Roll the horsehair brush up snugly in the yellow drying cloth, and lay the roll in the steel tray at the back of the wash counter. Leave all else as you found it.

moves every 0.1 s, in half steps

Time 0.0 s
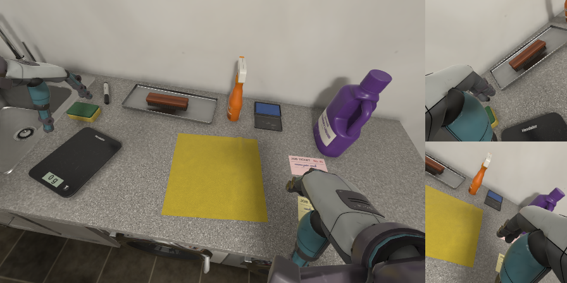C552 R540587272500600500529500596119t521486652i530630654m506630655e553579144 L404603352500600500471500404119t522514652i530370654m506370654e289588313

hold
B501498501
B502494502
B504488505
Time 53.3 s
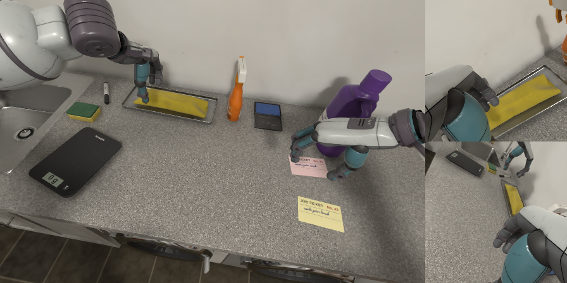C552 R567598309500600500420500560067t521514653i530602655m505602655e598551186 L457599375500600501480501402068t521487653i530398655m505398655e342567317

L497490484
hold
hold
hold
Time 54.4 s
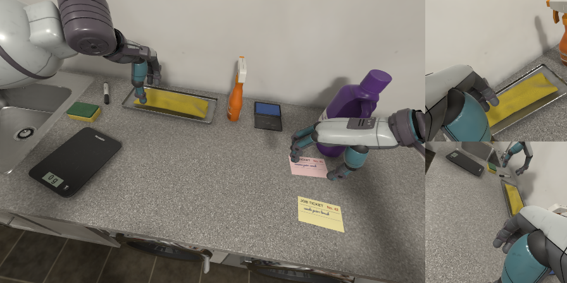C552 R567598309500600500420500560067t521514653i530602655m505602655e598551186 L457598373500600500480500402068t521487653i530398655m505398655e342566317

done
